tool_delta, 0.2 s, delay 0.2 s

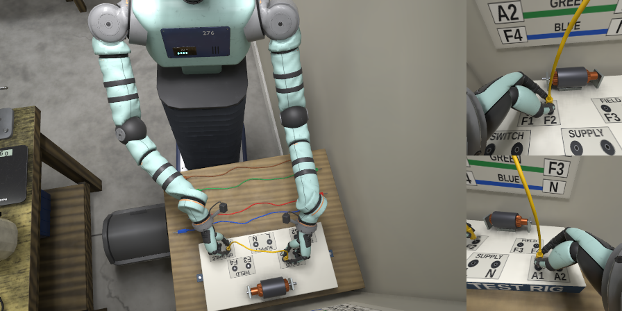R 1 1094 93, 62 78 -12, -18 -1 -98, 1, tips 12 31 105, 13 51 106, 5 38 54. L 190 1096 63, -56 76 -33, -50 1 87, 2, tips 13 -29 104, 13 -49 106, 5 -38 54. Base. Camera 2032, 2 94 35, 100 -2 0

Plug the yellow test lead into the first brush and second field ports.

R499500501500500500499t500508498i501493498m500500500 L500500501500500500498t500493498i501507498m500500500 B500500500
